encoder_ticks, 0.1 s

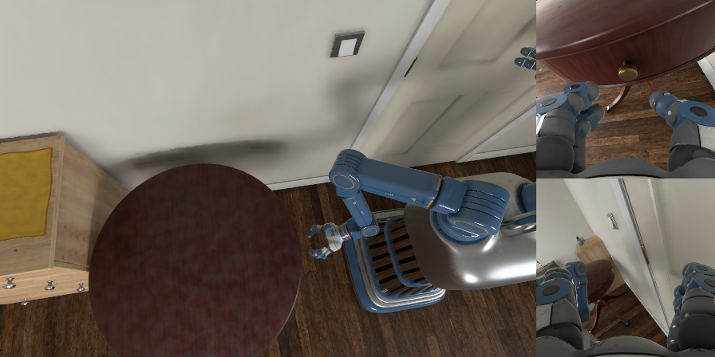R joints 3 7 -19 134 79 73 -32, 393 -113 1186, 39 92 -7, 82 -38 -43, 115, tips 0 -72 116, 15 70 117, -15 70 117. L joints 55 83 -19 118 34 -88 102, 69 526 682, -11 88 -45, 97 -2 -26, 52, tips 0 38 116, 15 -37 118, -15 -36 118. Torso joints 201. Camera -98 736 1890, 36 -6 -93, -16 -99 0
2081,2131,1832,3573,2950,2876,1688,115,0,-72,116,15,70,117,-15,70,117,2672,2990,1834,3390,2430,1043,3211,52,0,38,116,15,-37,118,-15,-36,118,201

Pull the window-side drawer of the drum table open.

2082,2131,1832,3573,2950,2876,1688,115,0,-72,116,15,70,117,-15,70,117,2684,2985,1820,3346,2411,1086,3194,30,0,26,116,15,-24,118,-15,-24,118,201
